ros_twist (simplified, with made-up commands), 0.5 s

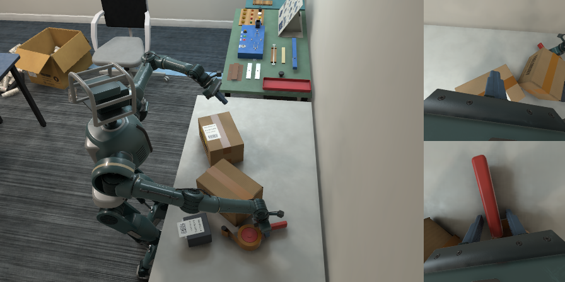R 666 -261 21, 21 4 -98, 18 -98 0, 50. L 513 295 336, 64 -30 -71, -42 -91 0, 0. Base. Camera 445 -1048 1496, 0 68 -73, 100 -3 -4

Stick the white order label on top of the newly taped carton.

right_twist: {linear: {x: -0.004, y: -0.001, z: 0.134}, angular: {x: 0.00, y: -0.01, z: 0.00}}
right_gripper: {position: 0.024}
left_twist: {linear: {x: 0.000, y: 0.000, z: 0.000}, angular: {x: 0.00, y: 0.00, z: 0.00}}
left_gripper: {position: 0.000}
cmd_vel: {linear: {x: 0.000, y: 0.000}, angular: {z: 0.000}}
